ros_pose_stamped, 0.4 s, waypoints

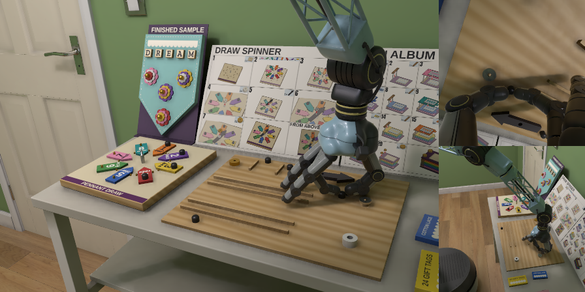R 678 -511 18, -2 6 -100, -32 95 6, 8, tips 0 -18 158, 30 117 163, 0 13 160, -30 115 165. Camera -135 -589 495, 84 36 -40, 36 -93 -8
pose: {position: {x: 0.6776, y: -0.5106, z: 0.0182}, orientation: {x: 0.162, y: -0.986, z: -0.032, w: 0.003}}
gripper: {position: 0.0083}
thumb: {thumb_x: 0.0000, thumb_y: -0.0181, thumb_z: 0.1577}
index: {index_x: 0.0303, index_y: 0.1175, index_z: 0.1631}
middle: {middle_x: 0.0000, middle_y: 0.0135, middle_z: 0.1601}
ring: {ring_x: -0.0303, ring_y: 0.1151, ring_z: 0.1647}

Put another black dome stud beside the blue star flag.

pose: {position: {x: 0.6761, y: -0.4982, z: 0.0501}, orientation: {x: 0.162, y: -0.986, z: -0.032, w: 0.003}}
gripper: {position: 0.0000}
thumb: {thumb_x: 0.0000, thumb_y: -0.0160, thumb_z: 0.1569}
index: {index_x: 0.0303, index_y: 0.1144, index_z: 0.1655}
middle: {middle_x: 0.0000, middle_y: 0.0097, middle_z: 0.1590}
ring: {ring_x: -0.0303, ring_y: 0.1115, ring_z: 0.1674}
